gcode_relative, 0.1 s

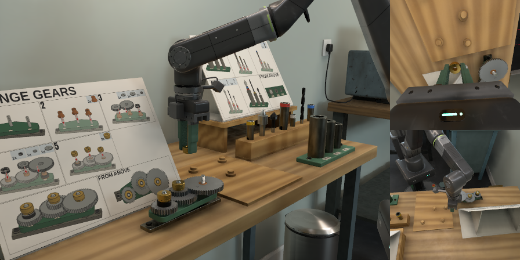R 641 -4 92, 0 0 -100, -80 61 -1, 27. Camera 374 917 365, 25 -94 -23, -97 -26 0

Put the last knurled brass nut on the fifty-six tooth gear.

G91 G1 X-12.2 Y20.9 Z3.5 A0.0 B-0.2 C3.6 S14.4
